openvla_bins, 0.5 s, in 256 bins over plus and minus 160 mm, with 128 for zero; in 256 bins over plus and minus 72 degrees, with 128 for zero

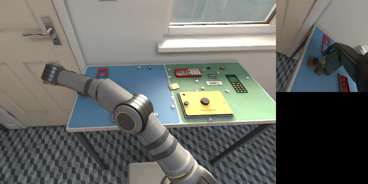R -266 -13 668, 0 67 75, 30 -71 64, 15, tips 14 20 90, 14 59 92, 6 36 62. Base. Head -3 48. Camera 1327, 0 -67 -74

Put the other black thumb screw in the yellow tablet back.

125 133 134 127 128 128 46 128 128 128 128 128 128 128 128 128 128 128 128 128 128
